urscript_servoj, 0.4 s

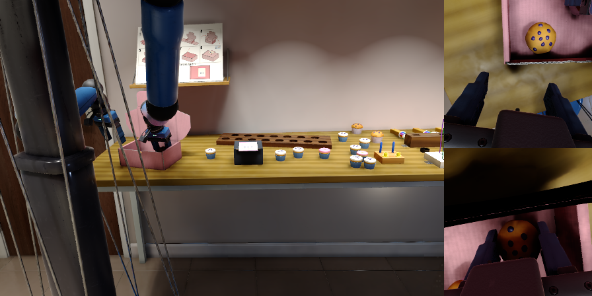R joints -41 23 62 -13 -70 43, 527 105 39, 34 1 -94, 2 -100 0, 51. L joints 9 -18 127 6 -92 -19, 380 239 133, 30 -6 -95, -19 -98 0, 76. Torso joints 789. Base. Camera -652 -634 493, 89 35 -31, 35 -94 -4
servoj([-0.7103, 0.4002, 1.0853, -0.2319, -1.2199, 0.7443]) # right
rq_move(117) # right
servoj([0.1588, -0.3152, 2.2217, 0.1057, -1.6138, -0.3347]) # left
rq_move(50) # left
set_torso([0.789])
set_base([0.000, 0.000, 0.0000])

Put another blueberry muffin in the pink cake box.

servoj([-0.7087, 0.4049, 1.0603, -0.2326, -1.2006, 0.7485]) # right
rq_move(74) # right
servoj([0.1575, -0.3144, 2.2207, 0.1048, -1.6142, -0.3327]) # left
set_base([0.000, 0.000, 0.0001])
